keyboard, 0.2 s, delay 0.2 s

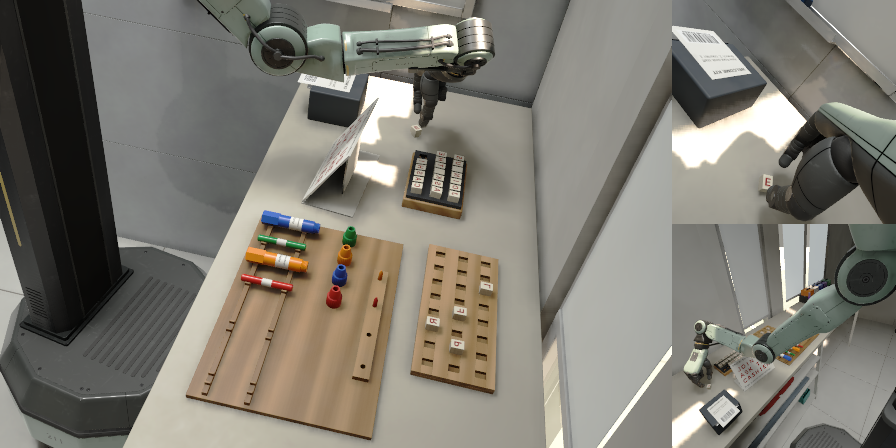R 267 745 1203, 0 100 1, -13 -1 99, 14, tips 19 32 149, 20 80 150, 8 50 87, -13 49 79. Base. Camera 805, 8 67 74, 99 -11 0

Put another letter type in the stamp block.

> a1 e17 middle -1 1 0
